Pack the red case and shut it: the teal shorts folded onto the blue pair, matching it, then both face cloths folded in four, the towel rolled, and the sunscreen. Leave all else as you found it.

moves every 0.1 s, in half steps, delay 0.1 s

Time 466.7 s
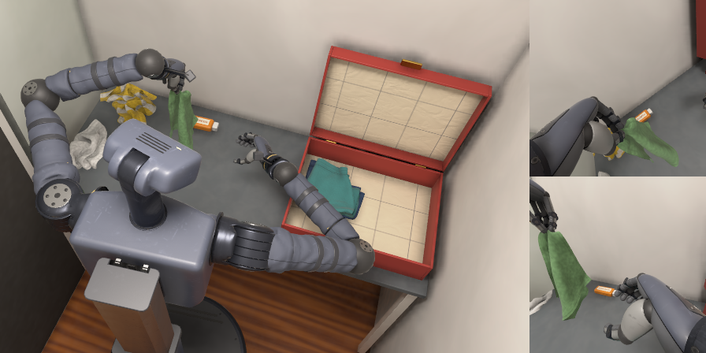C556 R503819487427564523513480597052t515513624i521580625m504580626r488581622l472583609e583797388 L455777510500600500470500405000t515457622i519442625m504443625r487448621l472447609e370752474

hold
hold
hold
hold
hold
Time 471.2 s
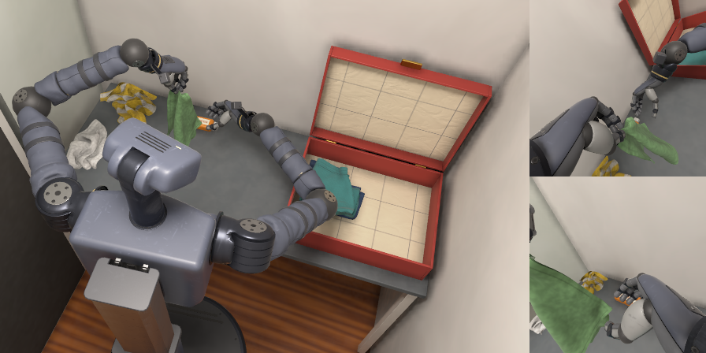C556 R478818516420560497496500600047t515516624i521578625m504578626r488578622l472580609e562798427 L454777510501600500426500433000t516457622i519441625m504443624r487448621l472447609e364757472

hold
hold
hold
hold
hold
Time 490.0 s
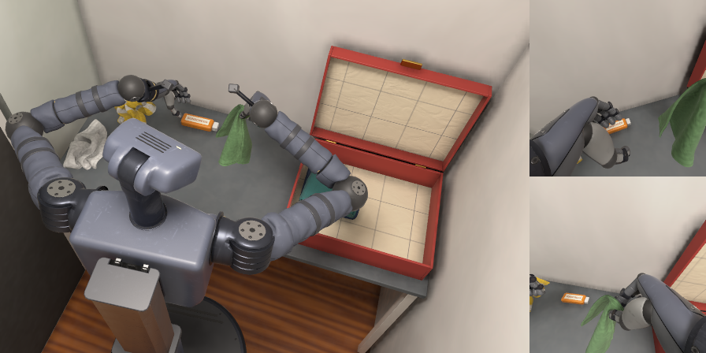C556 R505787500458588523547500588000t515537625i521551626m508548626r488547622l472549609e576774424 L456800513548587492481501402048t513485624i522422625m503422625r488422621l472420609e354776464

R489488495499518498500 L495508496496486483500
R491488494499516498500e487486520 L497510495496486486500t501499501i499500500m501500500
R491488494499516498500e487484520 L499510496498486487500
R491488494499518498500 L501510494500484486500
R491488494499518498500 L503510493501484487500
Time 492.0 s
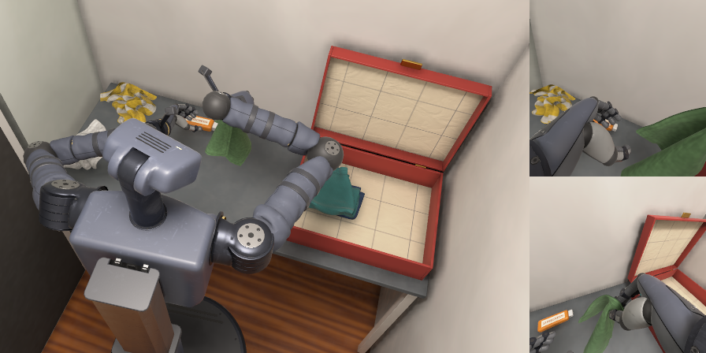C556 R497779496478590538586500551000t514537625i521551626m508548626r488547622l472549609e559759442 L467809507576560524530500405046t515484625i521422625m504422625r488422621l472420609e361799458

hold
hold
hold
hold
hold
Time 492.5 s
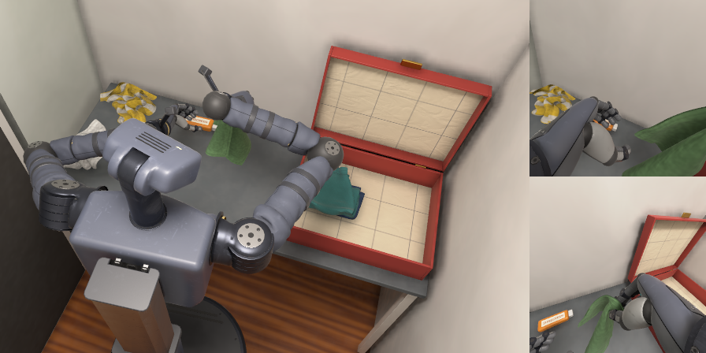C556 R497779496478590538586500551000t514537625i521551626m508548626r488547622l472549609e559759442 L467809507576560524530500405046t515484625i521422625m504422625r488422621l472420609e361799458

hold
hold
hold
hold
hold
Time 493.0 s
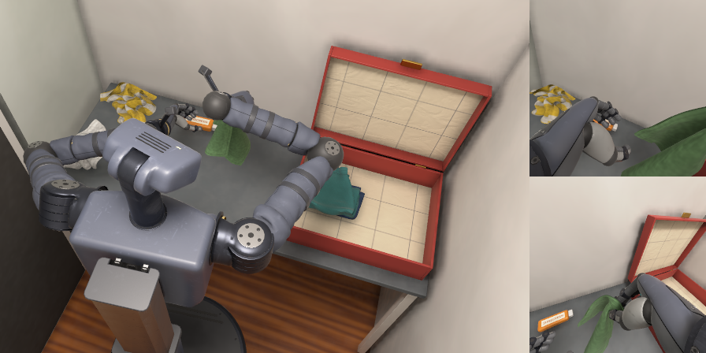C556 R497779496478590538586500551000t514537625i521551626m508548626r488547622l472549609e559759442 L467809507576560524530500405046t515484625i521422625m504422625r488422621l472420609e361799458

hold
hold
hold
hold
L503500505500506500500t501497500i500501500m500501500r500504500l500503500
L509502511500512500500t501489499i500505500m500503500
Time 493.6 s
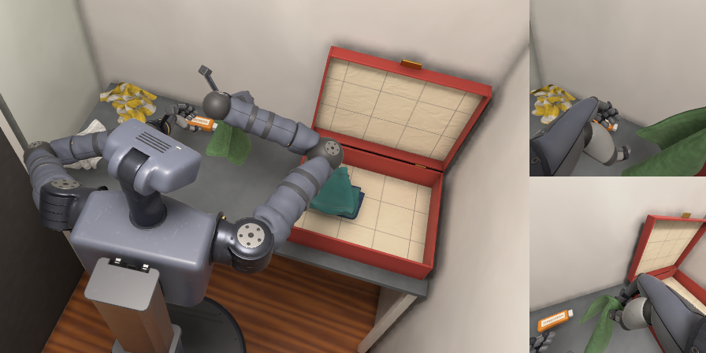C556 R497779496478590538586500551000t515537625i521551626m508548626r488547622l472549609e559759442 L468809508577560523528500404046t515483625i521422625m504422625r488422621l472421609e360799458

L514502517500520500500t500497499i500501500m500501500
L518502520498524501500t501490498i500506499m500504499
L520500520500526500500t500504500i500501500m500502500
L524500518500526500500
L526502514500526500500
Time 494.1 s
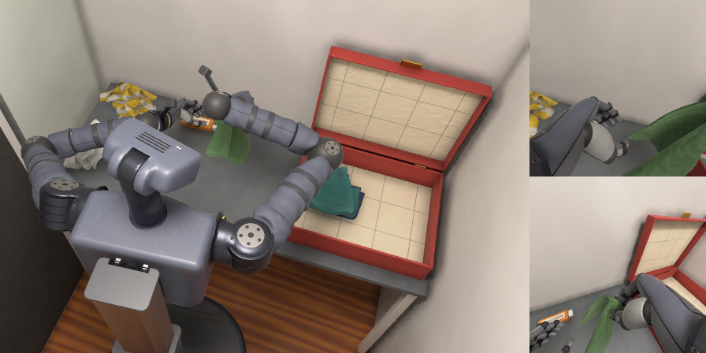C556 R497779496478590538586500551000t515537625i521551626m508548626r488547622l472549609e559759442 L473810512580560505507500400037t515478624i521427625m504426625r488425621l472423609e360794461

L527502511500526500500
L526504507500522500500
L529506505500514500500e518486517
L533516500500508500500
L534522497
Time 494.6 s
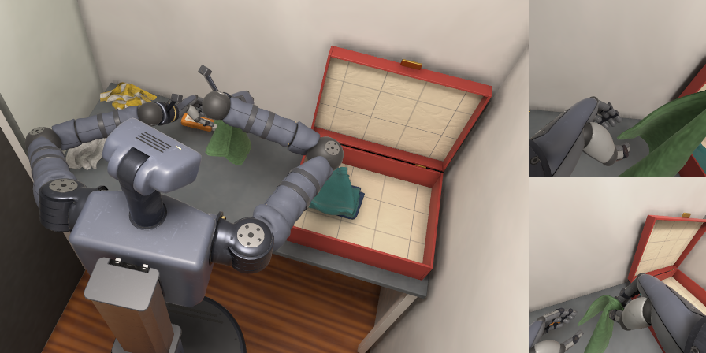C556 R497779496478590538586500551000t515537625i521551626m508548626r488547622l472549609e559759442 L481812513579560492490500401039t515481624i521426625m504426625r488425621l472423609e365791465

L530522495
L521518496
L511508498
hold
L500500500
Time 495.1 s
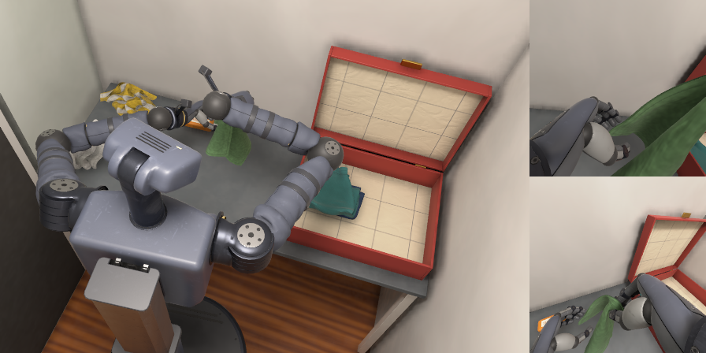C556 R497779496478590538586500551000t515537625i521551626m508548626r488547622l472549609e559759442 L486815513579560491489500401039t515481624i521426625m504426625r488425621l472423609e369794466

hold
hold
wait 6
Lm500501500l500501500
L500496500t500496500i500504500m500505500r500505500l500505500
L500494500500498500500
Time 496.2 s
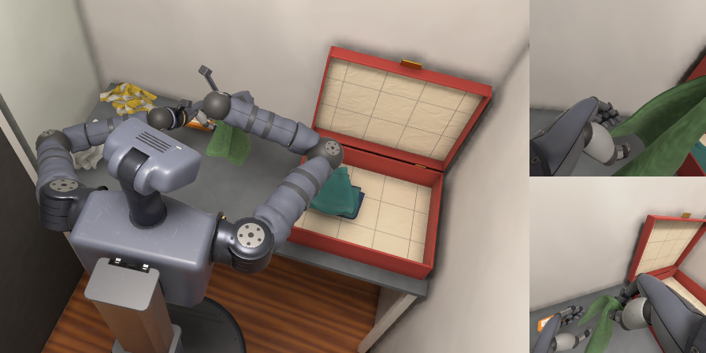C556 R497779496478590538586500551000t515537625i521551626m508548626r488547622l472549609e559759442 L486815513579560492490500401039t515481624i521426625m504427625r488426621l472423609e369794466

Lt500496500i500504500m500505500r500505500l500505500
L501500497t500497500i500504500m500505500r500505500l500505500
Lt500497500i500504500m500505500r500505500l500505500
Lt500497500i500504500m500505500r500505500l500505500
Lt499496500i500504500m500505500r500505500l500505500
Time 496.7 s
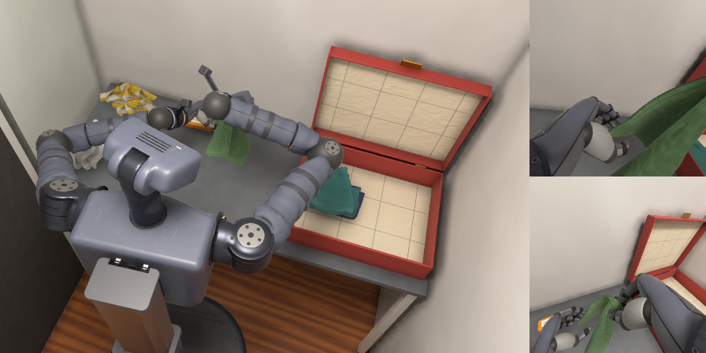C556 R497779496478590538586500551000t515537625i521551626m508548626r488547622l472549609e559759442 L486815512580560492490500400026t516475624i521433625m504435625r488434621l472432609e369794466

Li500504500m500505500r500505500l500506500
Lt500496500i500504500m500505500r500505500l500506500
Lt500496500i500504500m500505500r500505500l501506500
Lt500496500i500504500m500505500r500505500l501506500
Lt500496500i500505500m500505500r500505500l500506500
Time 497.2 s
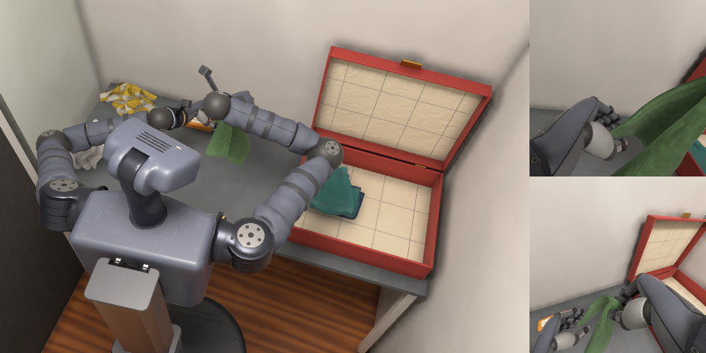C556 R497779496478590538586500551000t515537625i521551626m508548626r488547622l472549609e559759442 L486815512580560492490500400013t515469624i521439625m504443625r488442622l472441609e369794466

Lt500496500i500505500m500505500r500505500l500505500
Lt500496500i500505500m500505500r500505500l500505500
Lt500496500i500505500m500505500r500505500l500505500
Lt500495500i500505500m500505500r500505500l500504500
Lt500495500i500506499r500504500
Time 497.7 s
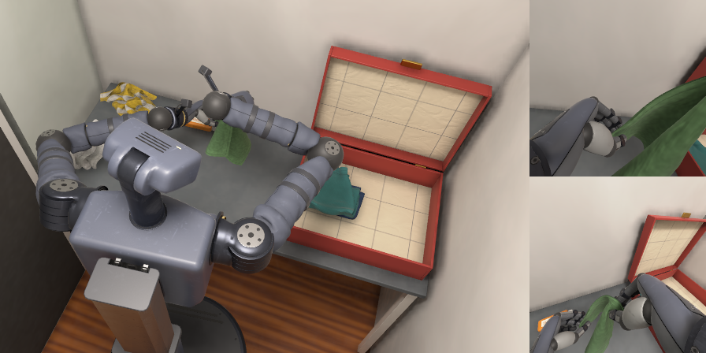C556 R497779496478590538586500551000t515537625i521551626m508548626r488547622l472549609e559759442 L486815512580560492490500400002t515465625i521446626m504450626r488450622l472449610e369794466

Lt500493500i500506499
Lt501490497m500505497
Lt502477491i499512495m500509495
Lt504466484i498519491m501512493
Lt504464483i497520491
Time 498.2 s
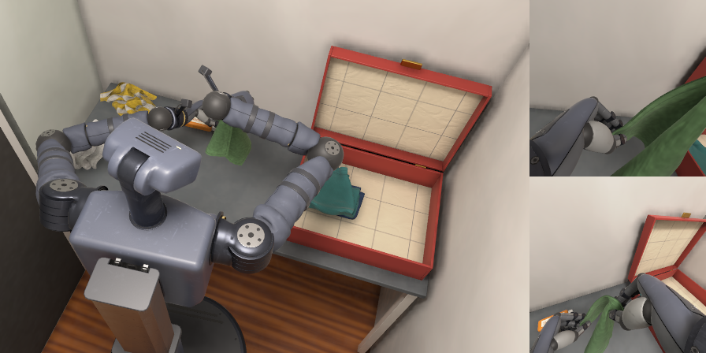C556 R497779496478590538586500551000t515537625i521551626m508548626r488547622l472549609e559759442 L486815512580560492490500400000t515463625i522449626m503450627r488453622l472451609e369794466

Lm502511494
hold
hold
R505502504500496500500e510492493 L493496504501502504500e500502500
R512504507500488500500e522486483 L484494508503504508500e489472509
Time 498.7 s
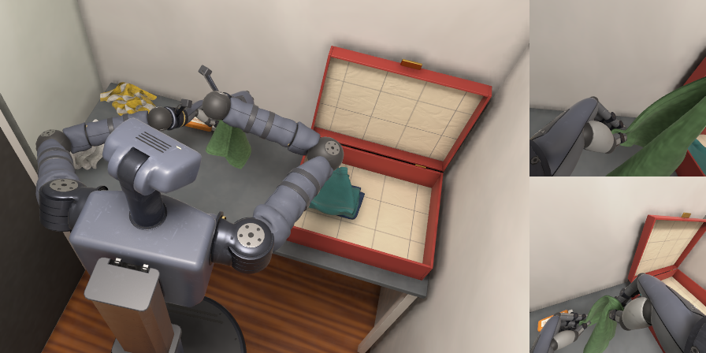C556 R497779496478590538586500551000t515537625i521551626m508548626r488547622l472549609e560758442 L486815512579560492490500400000t516462625i522450626m504452626r488453622l472451609e369794466

R518508512500480500500e535486472 L477492513503508512500e483454514
R522514515500476500500e542498465 L472486516503510515500
R524516518500474500500 L473486518502510518500
R524516518500472500500 L473486518504510517500
R522518519500472500500 L478484517504512517500
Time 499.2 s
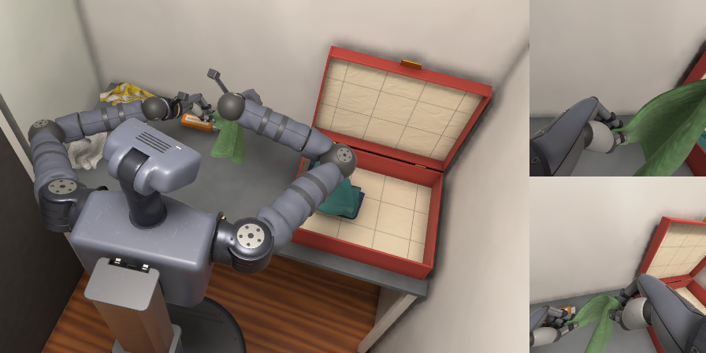C556 R502782500471590532574500568000t515537625i521551626m508548626r488547622l472549609e570758433 L479812516570571488482501402000t516462625i522450626m504452626r488453622l472451609e365783469

R521518517500472500500 L479484516502512518500
R521520517500472500500e525526469 L482482517505510518500
R522522519500474500500 L486482514505510518500
R522524519500474500500 L488480515505510518500
R522524519500472500500 L488480515505510518500
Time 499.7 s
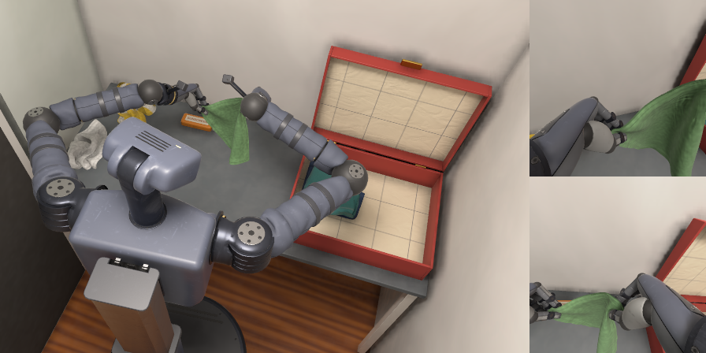C556 R508788505464590523554500584000t515537625i521551626m508548626r488547622l472549609e576764425 L473808520556581484472500404000t516462625i522450626m504452626r488453622l472451609e366773471

R520526520502472499500 L490478514507510517500
R519528518502474499500 L493476514507510517500
R519530518499474498500 L494474516505510516500
R519530518499474498500 L495474515505510516500
R515524516500478500500 L498478511504508514500
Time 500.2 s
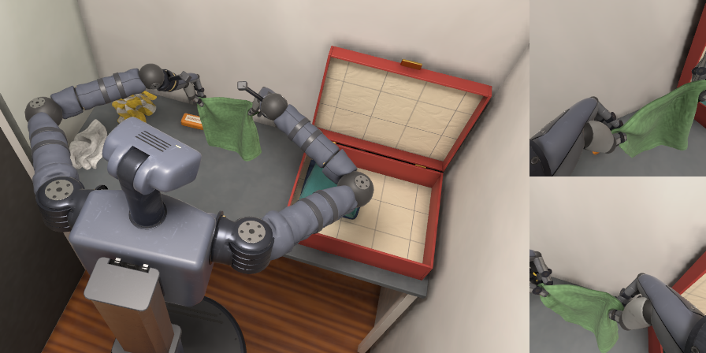C556 R513796510460591513530500595000t515537625i521551626m508548626r488547622l472549609e579768421 L470802525541590485463501407000t516462625i522450626m504452626r488453622l472451609e369766474

R512518511500484500500 L498482508504506509500
R506508506 L501490504502504506500
hold
hold
hold
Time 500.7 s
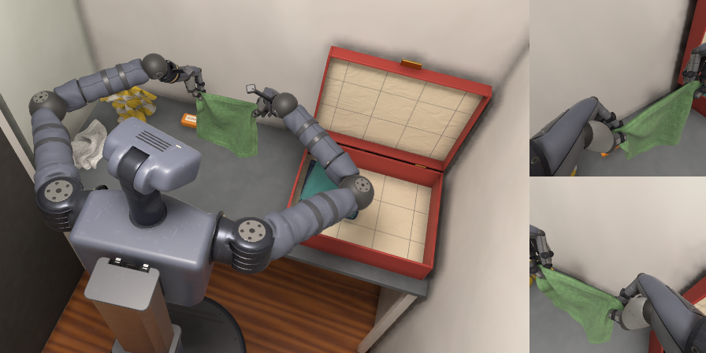C556 R515799512459591509521500598000t515537625i521551626m508548626r488547622l472549609e579769420 L470799526534593485459500409000t516462625i522450626m504452626r488453622l472451609e371764475

hold
hold
hold
hold
hold
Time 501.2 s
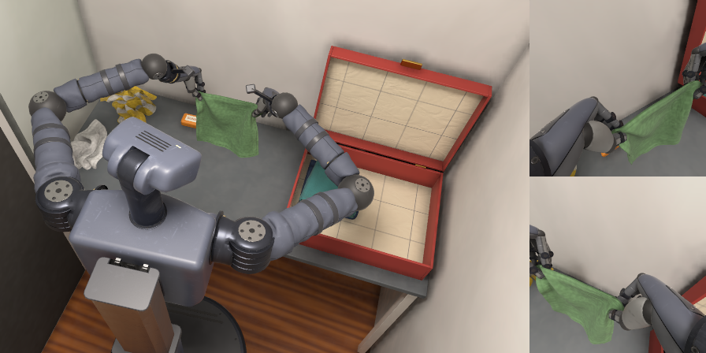C556 R515799512459591509521500598000t515537625i521551626m508548626r488547622l472549609e579769420 L470799526534593485459500409000t516462625i522450626m504452626r488453622l472451609e371764475

hold
hold
hold
hold
hold
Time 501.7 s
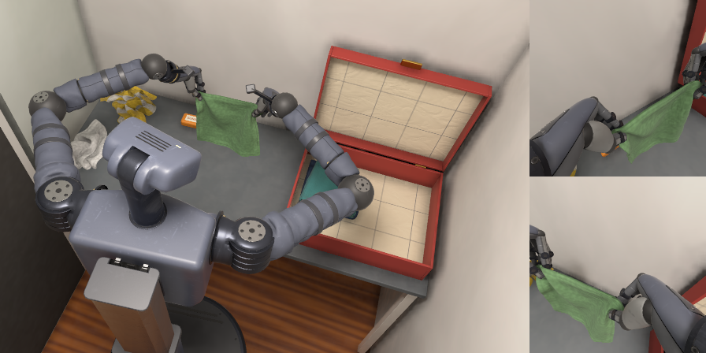C556 R515799512459591509521500598000t515537625i521551626m508548626r488547622l472549609e579769420 L470799526534593485459500409000t516462625i522450626m504452626r488453622l472451609e371764475

hold
hold
hold
hold
hold
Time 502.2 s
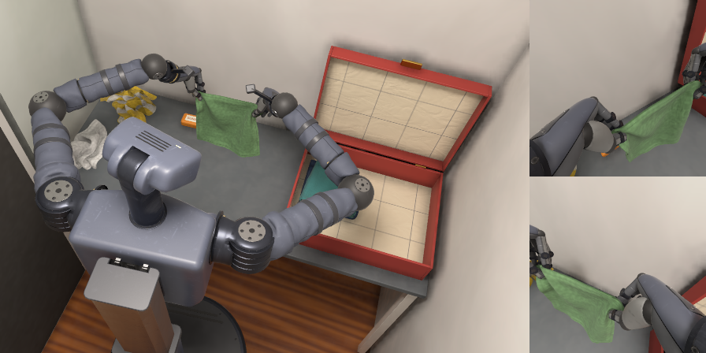C556 R515799512459591509521500598000t515537625i521551626m508548626r488547622l472549609e579769420 L470799526534593485459500409000t516462625i522450626m504452626r488453622l472451609e371764475

hold
hold
hold
hold
hold
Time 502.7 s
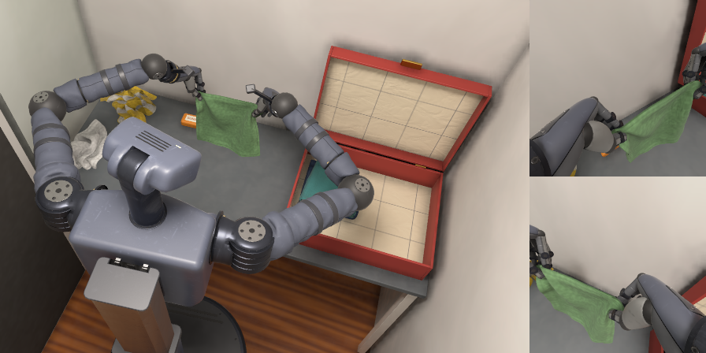C556 R515799512459591509521500598000t515537625i521551626m508548626r488547622l472549609e579769420 L470799526534593485459500409000t516462625i522450626m504452626r488453622l472451609e371764475

hold
hold
hold
hold
hold
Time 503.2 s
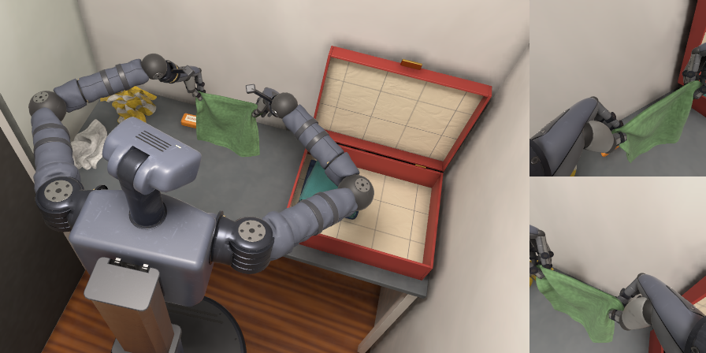C556 R515799512459591509521500598000t515537625i521551626m508548626r488547622l472549609e579769420 L470799526534593485459500409000t516462625i522450626m504452626r488453622l472451609e371764475

hold
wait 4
R499510498500498500500 L499510498
R499520498 L497522499
R500532500 L498532501
R500538500 L497538499502498499500
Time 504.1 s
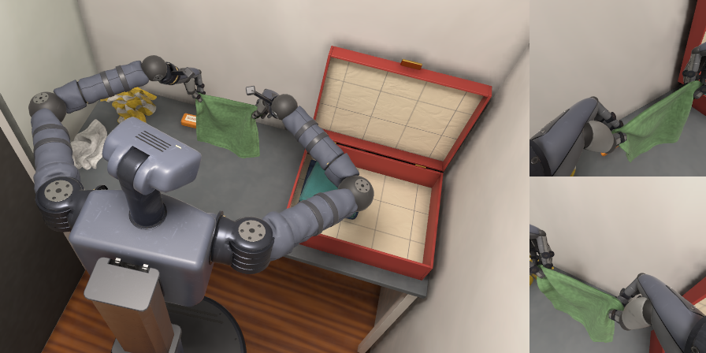C556 R515802511459591509520500598000t515537625i521551626m508548626r488547622l472549609e579771420 L470802526534593485459500409000t516462625i522450626m504452626r488453622l472451609e371766475

R498540494 L497540492
R496538483 L496538486499500498500
R493532476 L493534478
R491528472e509506485 L490528471500500500500e481506493
R488526467 L488524467
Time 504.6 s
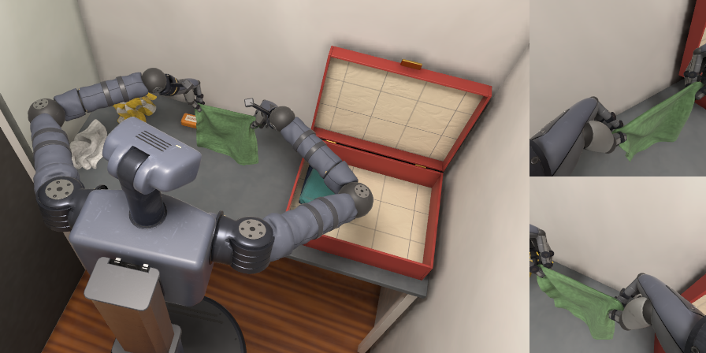C556 R514812508459591509520500598000t515537625i521551626m508548626r488547622l472549609e581775416 L468812523535593485460500408000t516462625i522450626m504452626r488453622l472451609e368770473

R489522464 L489522464
R489522464498498501500 L489522464
R490522466 L489522464
R490524466 L490524466
R490526466 L490526466
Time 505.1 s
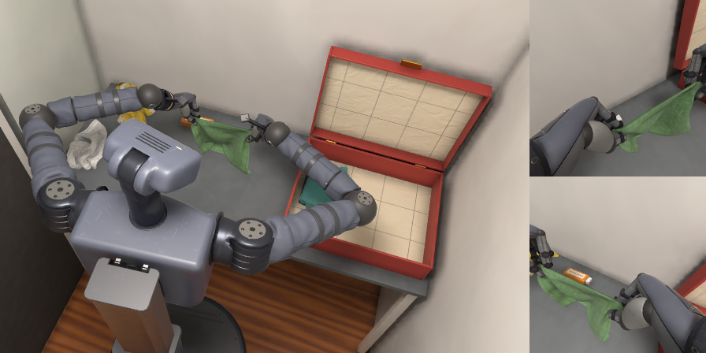C556 R511818498458591508520500598000t515537625i521551626m508548626r488547622l472549609e583777411 L465818513535593485460501408000t516462625i522450626m504452626r488453622l472451609e362774469

R491526468 L489526469
R489526469 L489526469
R489528469 L489528469
R489528469 L492528469
R490528471 L492528469
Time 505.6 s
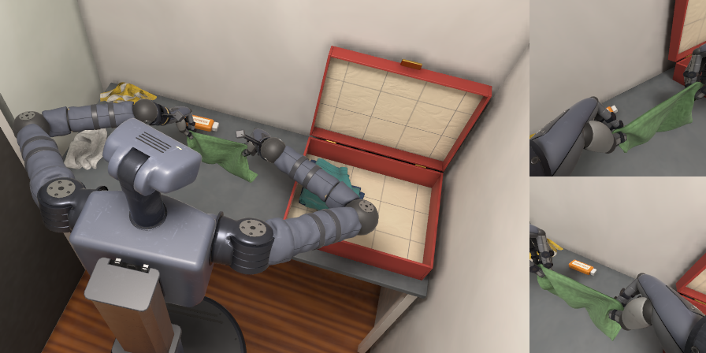C556 R508826490458591508520500598000t515537625i521551626m508548626r488547622l472549609e584781407 L462826504535593485460500408000t516462625i522450626m504452626r488453622l472451609e358778466

R491530472 L490530471
R490530471e502508489 L491530472e488510489
R490530471 L491530472e489508491
R491530472 L490530471
R491532472 L490532471
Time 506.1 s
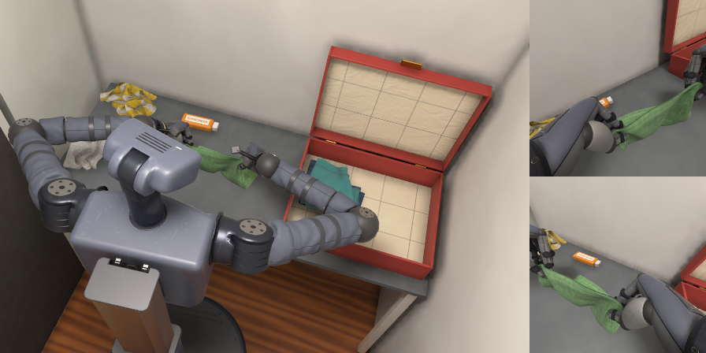C556 R506834482458591508520500598000t515537625i521551626m508548626r488547622l472549609e584784403 L460834496535593485460500408000t516462625i522450626m504452626r488453622l472451609e354781463

R491530472 L491530472
R491530472 L491530472
R490530471 L490530471
R490528471 L491528472
R492522477 L492524477
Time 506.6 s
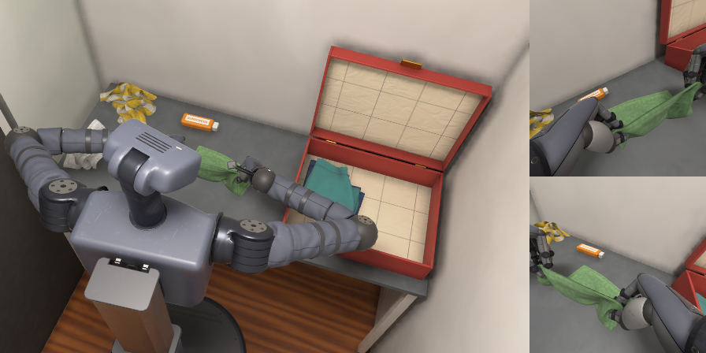C556 R503842475458591508520500598000t515537625i521551626m508548626r488547622l472549609e584788400 L458842489535593485460500408000t516462625i522450626m504452626r488453622l472451609e352785459

R495516484 L495518484
R497510492 L497508492
hold
L500500500
hold
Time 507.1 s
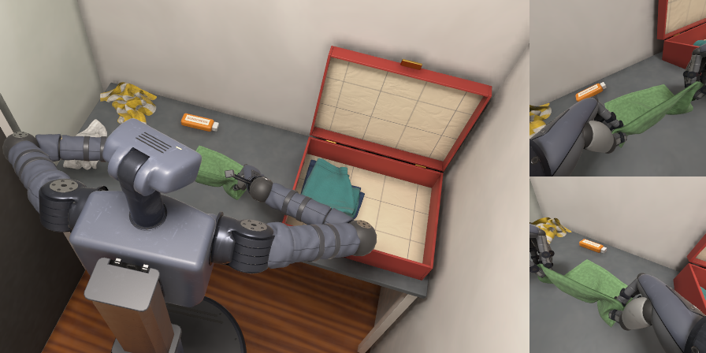C556 R502845471458591508520500598000t515537625i521551626m508548626r488547622l472549609e584790398 L457845486535593485460500408000t516462625i522450626m504452626r488453622l472451609e351788457

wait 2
R496504493499502498500 L497504495498502501500
R491508487497504499500 L493508490496506501500
R486512476494504499500 L488512486494508502500
R483516471492504498500 L486516483494510502500
R480518470492506498500e491512508 L484518479492512503500
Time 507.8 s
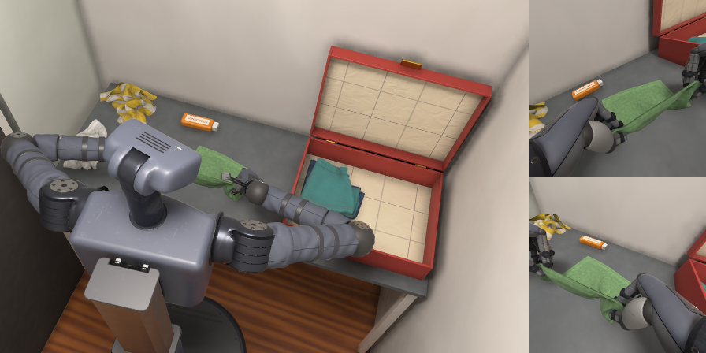C556 R500848466460591506523504597000t515537625i521551626m508548626r488547622l472549609e583793398 L454848483533592480455496411000t516462625i522450626m504452626r488453622l472451609e349787456

R479516468492506498500 L485518477492512503500
R481516467492506498500 L486516478492510503500
R481516467492504498500 L485516477492508503500
R481514467494502499500 L483514478496506501500
R481514467 L483512475
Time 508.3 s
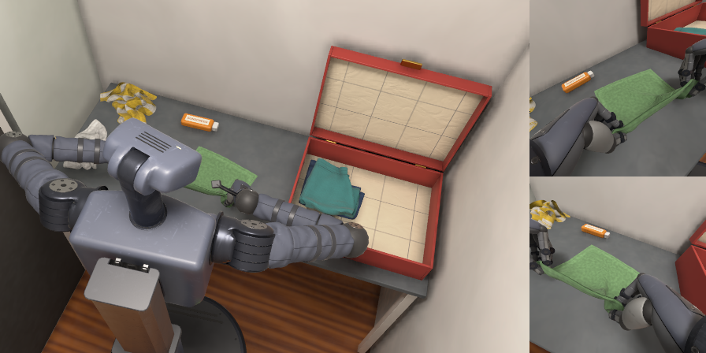C556 R495852458461592501527510596000t515537625i521551626m508548626r488547622l472549609e580796400 L450852477529591472448490415000t516462625i522450626m504452626r488453622l472451609e347785455

R480512465 L482512473
R480512465 L484512472
R486510471 L487510477
R490506481 L490506485
L496502493
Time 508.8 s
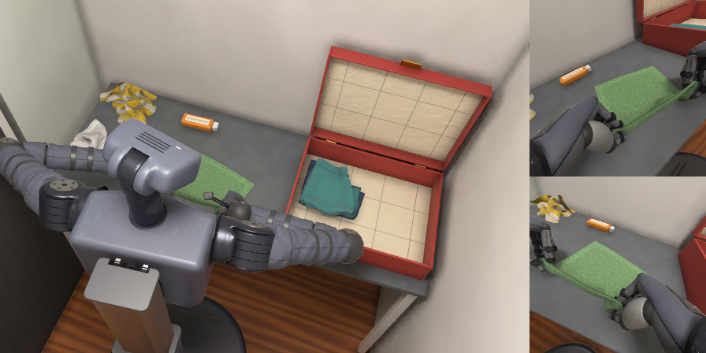C556 R490855450461592501527510596000t515537625i521551626m508548626r488547622l472549609e578801397 L446855470529591471447490416000t516462625i522450626m504452626r488453622l472451609e343786451

R499502498
R500500500
hold
hold
R503494505500502500500 L503494505501502502500e505490511
R505488511501504497500 L508486512502506503500
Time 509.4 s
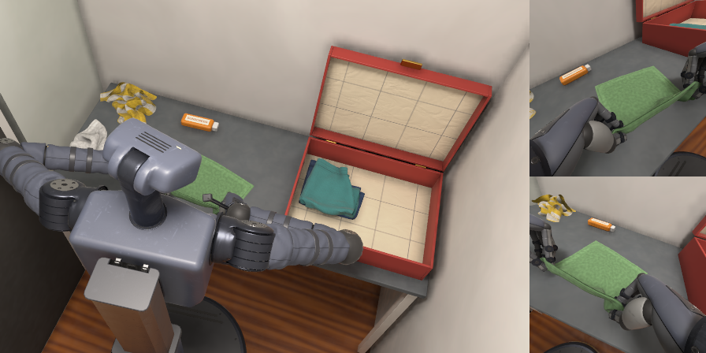C556 R490855449461592501528510596000t515537625i521551626m508548626r488547622l472549609e578802397 L446855470528592471447490416000t516462625i522450626m504452626r488453622l472451609e343785451

R508482516499508496500e497494521 L512480521503508505500
R509478521497510495500 L515476526503510508500
R510478522497510495500 L516476528504512509500
R511480524498508494500 L517478529504510507500
R513484527496504493500 L516482532503506508500
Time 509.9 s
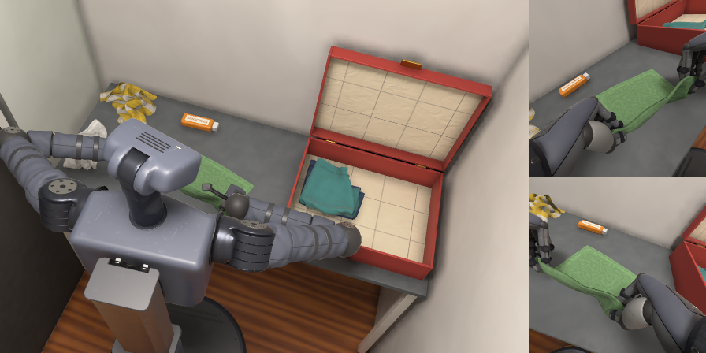C556 R492849455466594503536510593000t515537625i521551626m508548626r488547622l472549609e577801403 L450849477520594472440489421000t516462625i523450626m504452626r488453622l472451609e348781458

R511486528494502494500 L519484533501504509500
R511488531492500496500 L520488537502502511500
R514488532491498494500 L520488537502502511500
R515492531491498494500 L520490535499502510500
R513494530492498496500 L520496535499500510500
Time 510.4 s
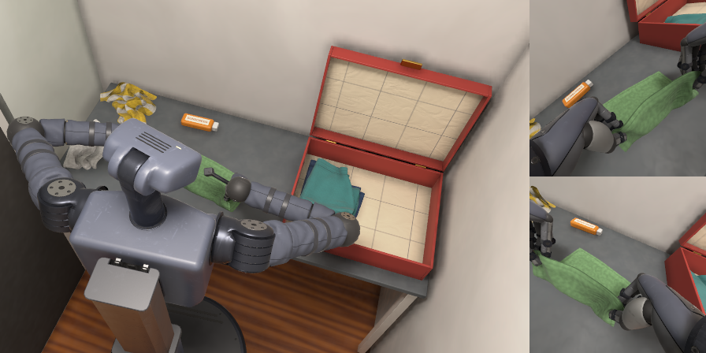C556 R496846462470595497536515592000t515537625i521551626m508548626r488547622l472549609e576798408 L454846486511596473439485422000t516462625i523450626m504452626r488453622l472451609e355779464

R513500530491500497500 L519500536499500510500
R513506530492500498500e498486518 L519506536498502508500e540490524
R513512530492498498500 L519512536497502509500
R514516529490498499500 L520516535497500509500
R514520529490500499500 L519520533497500509500
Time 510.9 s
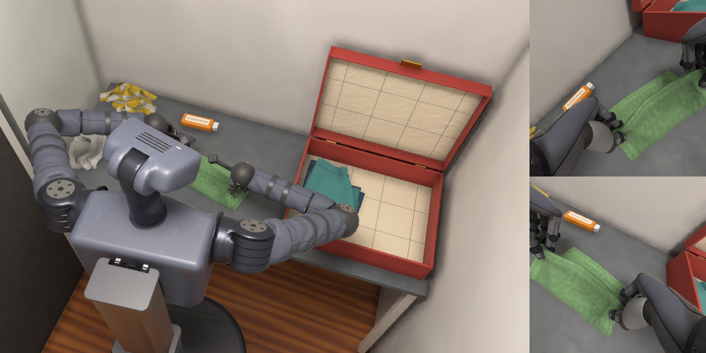C556 R500848471472595487535523591000t515537625i521551626m508548626r488547622l472549609e575795414 L460848496501595470440477423000t516462625i523450626m504452626r488453622l472451609e368777472

R513522527492500498500 L516520532497502509500
R510522527493498500500 L515522531497502509500
R512522526491498501500 L515524531497502507500
R511524524491498501500 L514526529497500507500
R510526522493500500500 L515526526497500507500
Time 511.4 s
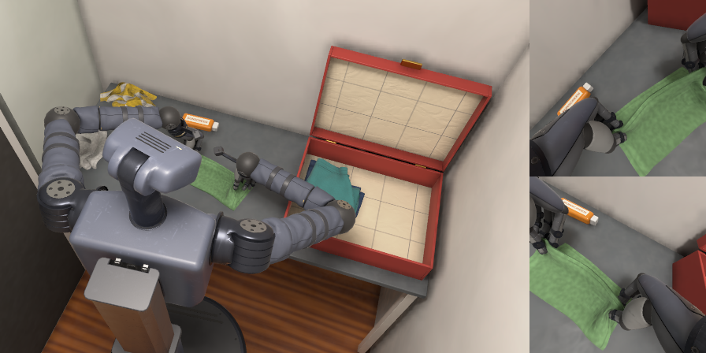C556 R503855478473594479534530589000t515536625i521551626m508548626r488547622l472549609e572795417 L464854505494594466442469425000t516462625i523450626m504452626r488453622l472451609e379779475

R509522518494500499500 L510522519497502507500
R506516513496500501500 L506518513
R502508506 L503510508498500501500
hold
hold
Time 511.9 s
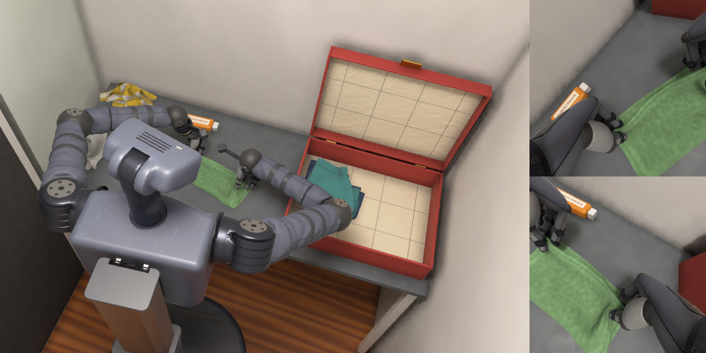C556 R504858481472593475534533588000t515536625i521551626m508548626r488547622l472549609e571796418 L465858508491593464442466426000t516462625i523450626m504452626r488453622l472451609e385781476

hold
R504504502 L503502505
R507506507 L506504508
R508506509 L507506510
R506504508 L506506508
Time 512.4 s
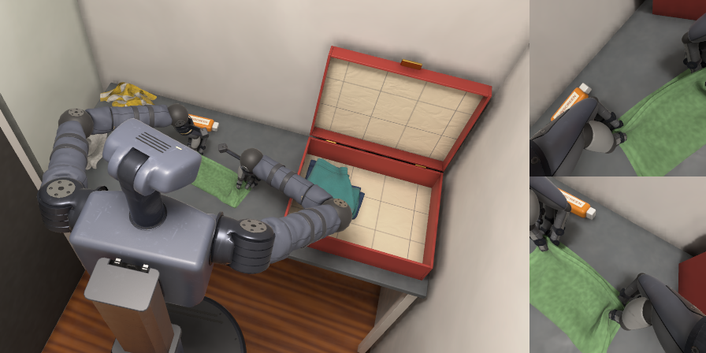C556 R505859482472593475534533588000t515536625i521551626m508548626r488547622l472549609e571796418 L466859509491593464442466426000t516462625i523450626m504452626r488453622l472451609e386782476

L503504505
hold
R500500500
hold
Rt504535483i498480491r500501500 Li496519491
R501498502t503524489i499491496m497498497r499506500l499505501 L501498502t502477489i498508496m500503496r499494501l499494501
R502494503t501502497i500508501m497511500r499520502l498513501 L502496503t500499497i499493499m500488499r499484501l498487501
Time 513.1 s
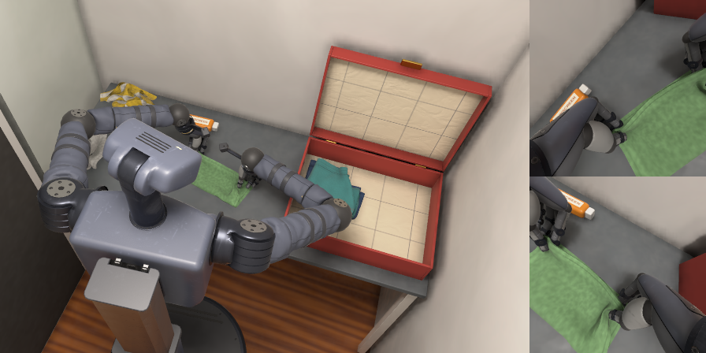C556 R506860482472593475534533588000t515536625i521550625m507547625r488548622l472550610e571796418 L467859510491593464442466426000t516461625i523449626m504451626r487452622l472450610e387782476

R502492506t500487499i500519500m498519500r500520500l500521500 L502494503t499515500i499482500m500477502r500477500l499481500
R502492503t501485500i500520500m498522501l501518499 L502494503t499519501i499483500m501482500l501481499
R501496502i500517499m499515500r501507498 Lt499517501i499484499m500487499r501490499l502488499
Rt500494500i500508499r500505499l501505499 Lt500507500i499494499m500496498l501494499
Rt500499500m500502500r500504500 L500498500t500501500
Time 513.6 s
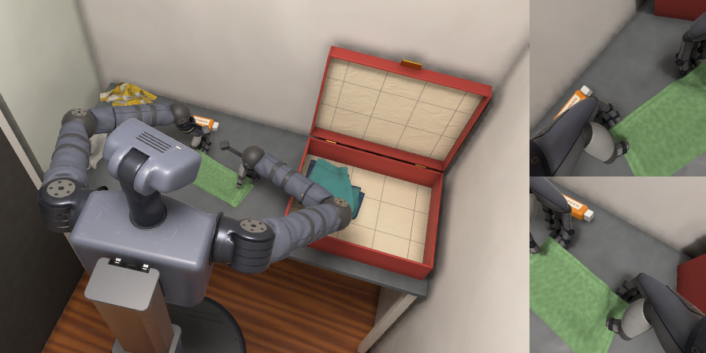C556 R506858483472593476534533588035t515522624i521572626m504572625r488570621l472573609e571796419 L467858511491593464442466426035t515478624i521428625m504428625r488429622l472427609e388782476

Ri500500499 Lr500499500l500499500
hold
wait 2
R509492513 L507494514
R519484526500498500500 L513486527
R520476527503492498500 L513476527503502501500e519482507
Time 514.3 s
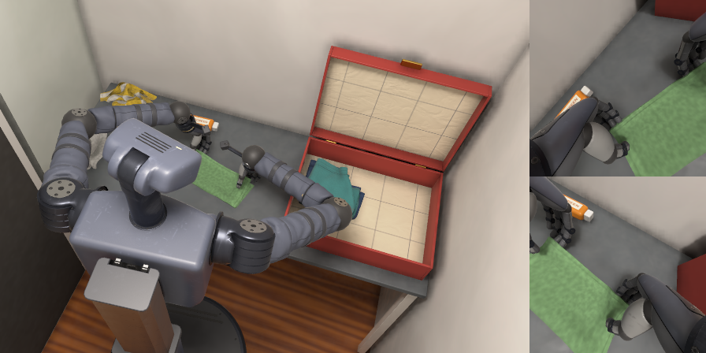C556 R507858484472593475534533588035t515522624i521572625m504572626r488572622l472574609e571796419 L468858512491593464442466426035t515478624i521428625m504428625r488428622l472426609e389782476

R515470519507486496500 L507470522506504498500
R506464508511480495500 L499464510511506495500
R497464499513474494500e515476497 L490462499516508495500
R492464496513470491500 L482464495516508495500
R492464496515468490500 L478464495516508495500
